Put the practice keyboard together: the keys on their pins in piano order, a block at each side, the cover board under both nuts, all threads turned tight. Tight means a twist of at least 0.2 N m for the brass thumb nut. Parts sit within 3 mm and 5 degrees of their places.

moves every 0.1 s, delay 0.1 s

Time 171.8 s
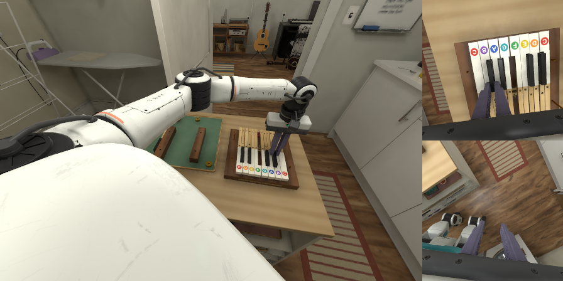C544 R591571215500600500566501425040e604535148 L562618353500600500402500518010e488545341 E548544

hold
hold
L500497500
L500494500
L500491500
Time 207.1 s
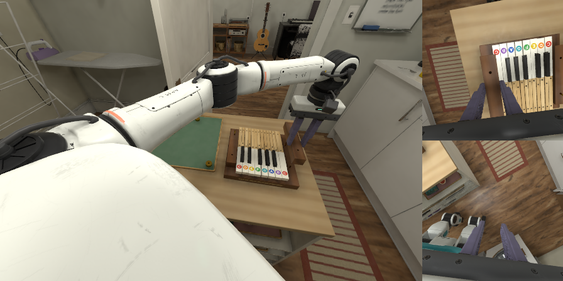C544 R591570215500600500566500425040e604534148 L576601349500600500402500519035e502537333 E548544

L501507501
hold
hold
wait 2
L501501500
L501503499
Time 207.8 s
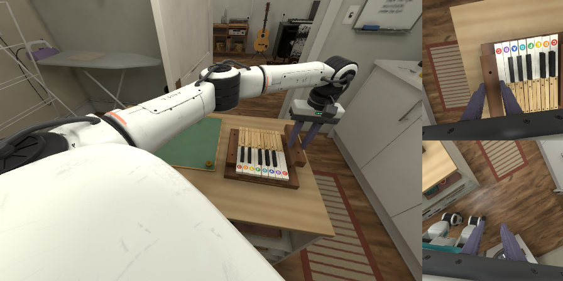C544 R591570215500600500566501425040e605534148 L577603349500600500402500519035e504539332 E548544

L500505499
L500505500
L500505500
L500505500
L500505500
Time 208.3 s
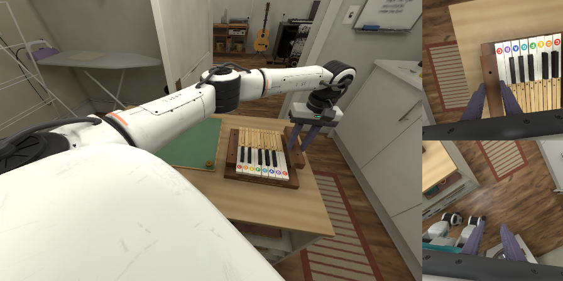C544 R591570215500600500566501425040e605534148 L577606348500600500402500519035e504540331 E548544

L500505500
L500505500
L500505500
L500505500
L500505500
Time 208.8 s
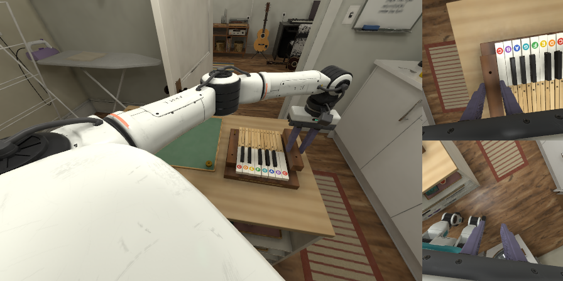C544 R591570215500600500566501425040e604534148 L577609348500600500402500519035e504541331 E548544

L500505500
L500505500
L500505500
L500505500
L500505500
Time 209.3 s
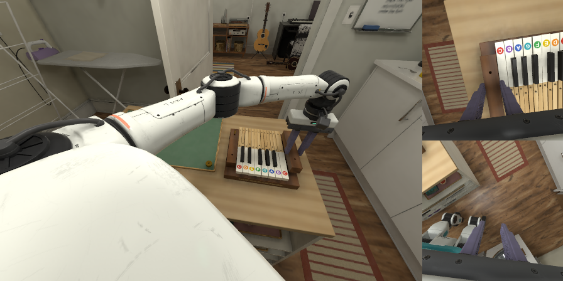C544 R591570215500600500566501425040e604534148 L577613348500600500402500519035e504543331 E548544

L500505500
L500504500
L500504500
L500505500
L500505500
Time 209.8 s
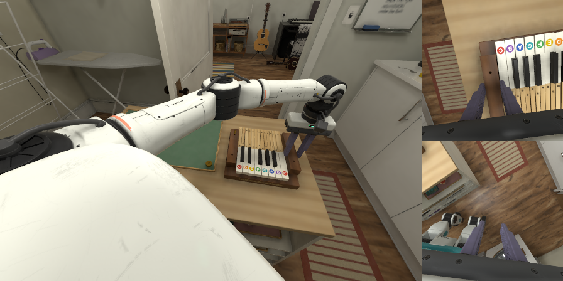C544 R591570215500600500566501425040e605534148 L577615349500600500402500519035e504544331 E548544

L500505500
L500505500
L500504500
L500504500
hold
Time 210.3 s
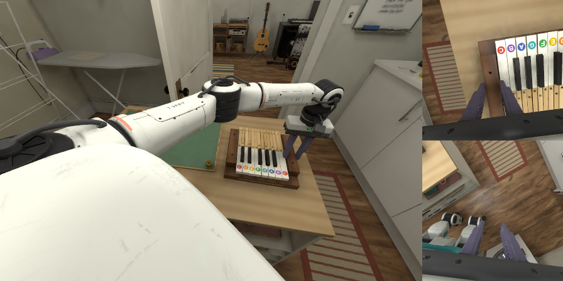C544 R591570215500600500566501425040e604534148 L577618349500600500402500519035e504545331 E548544

hold
L500501500500500500510
L500501500500500500504
hold
hold
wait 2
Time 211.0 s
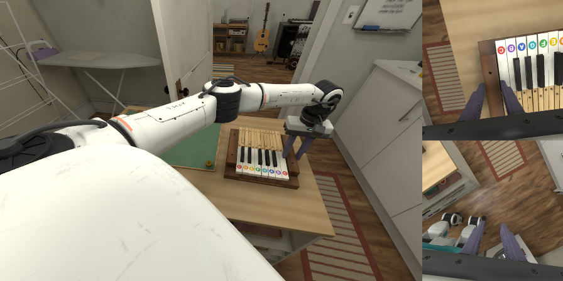C544 R591570215500600500566501425040e605534148 L577618348500600500402500519039e505546330 E548544

hold
L500495500
L500487500
L499476500
L496468498
L486467490
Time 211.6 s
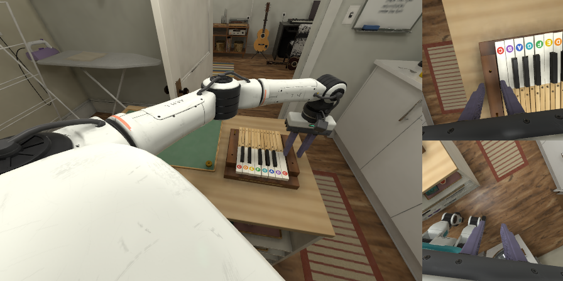C544 R591570215500600500566501425040e604534148 L577613348500600500402500519039e504543331 E548544

L473473482
L463485476
L458496472
L457501471
L457501471
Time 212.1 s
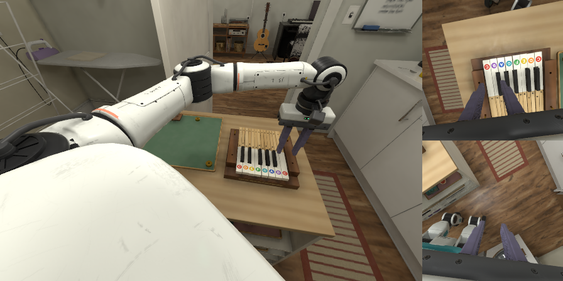C544 R591570215499600500566501425040e605535148 L562601338501600501402501519039e487539342 E548544

L457501471
L460501472
L468501477
L476501483
L484501489
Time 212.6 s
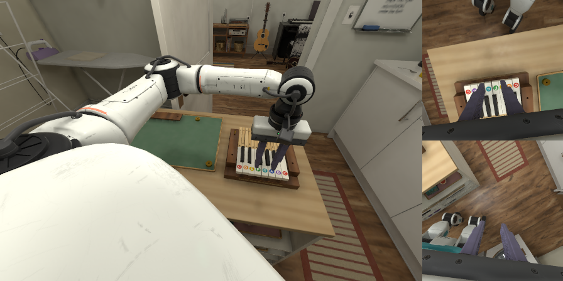C544 R591570215499600500566501425040e605535148 L541601324501600501402501519039e469540348 E548544

L491501494
L496500497
hold
hold
hold
B500500495
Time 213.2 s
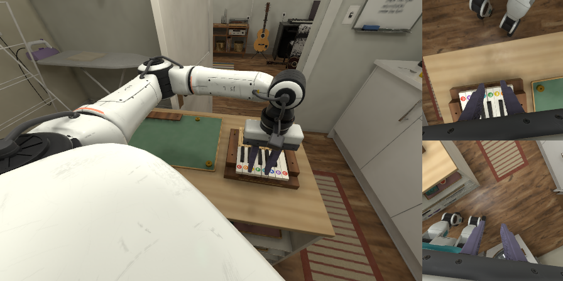C544 R591570215500600500566501425040e605534148 L536601321500600500402500519039e466541348 E548544

B500500486
B500500476
B500500466
R500500499 L501500500 B500500457
B500500449
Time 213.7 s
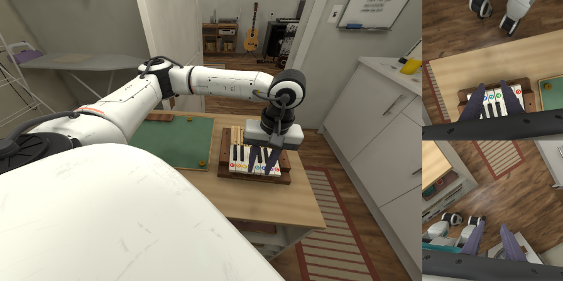C544 R591570215500600500566500425040e603534146 L536601321500600500402500519039e468541349 E548544

B500500442
L500500499 B500500435
R500500499 B500500430
B500500426
B500500424
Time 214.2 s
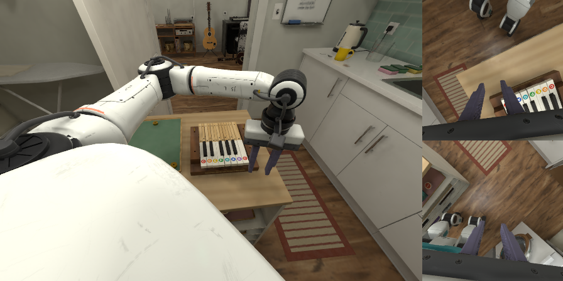C544 R591570215500600500566501425040e602534144 L536601321500600500402500519039e470541349 E548544

L501500500 B500500422
B500500422
B500500423
B500500425
B500500428
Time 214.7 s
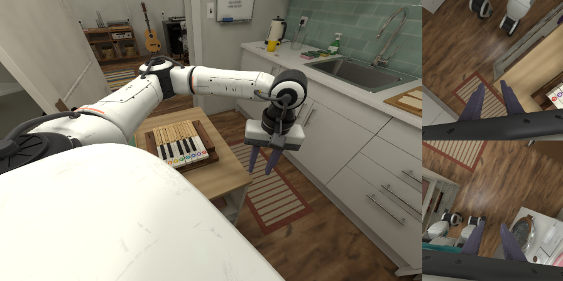C544 R591570215500600501566501425040e604534147 L536601321500600500402500519039e466541348 E548544

B500500433
L499500500 B500500440
B500500447
B500500454
R500500501 B500500463
